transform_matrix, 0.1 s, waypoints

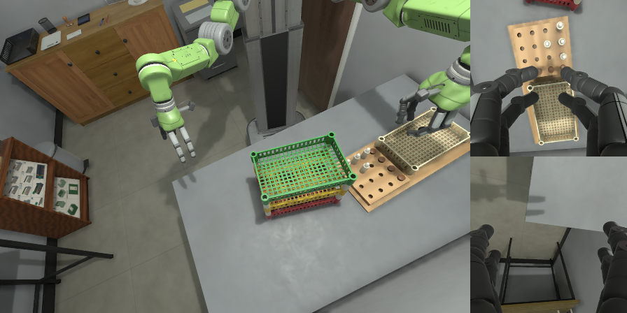R 469 -455 232, 25 -16 -96, 85 51 13, 126, tips 18 -74 147, 18 74 147, -18 74 147, -18 -74 147. L 600 222 270, 3 -18 -98, -99 -16 0, 26, tips 18 21 147, 18 -20 146, -18 -20 146, -18 21 146. Base. Camera 903 -205 807, -51 -9 -86, 13 97 -18
right matrix: -0.470 0.847 0.247 0.469 0.843 0.514 -0.159 -0.455 -0.262 0.134 -0.956 0.232; gripper: 0.126; thumb: 0.018 -0.074 0.147; index: 0.018 0.074 0.147; middle: -0.018 0.074 0.147; ring: -0.018 -0.074 0.147
left matrix: 0.161 -0.987 0.025 0.600 -0.970 -0.163 -0.183 0.222 0.184 0.005 -0.983 0.270; gripper: 0.026; thumb: 0.018 0.021 0.147; index: 0.018 -0.020 0.146; middle: -0.018 -0.020 0.146; ring: -0.018 0.021 0.146
base: 0.000 0.000 0.000

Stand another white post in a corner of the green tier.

right matrix: -0.470 0.847 0.247 0.469 0.843 0.514 -0.160 -0.454 -0.263 0.133 -0.956 0.232
left matrix: 0.125 -0.991 0.043 0.606 -0.925 -0.132 -0.357 0.191 0.360 0.005 -0.933 0.200; index: 0.018 -0.021 0.147; middle: -0.018 -0.021 0.147; ring: -0.018 0.022 0.146
base: 0.000 0.001 0.000
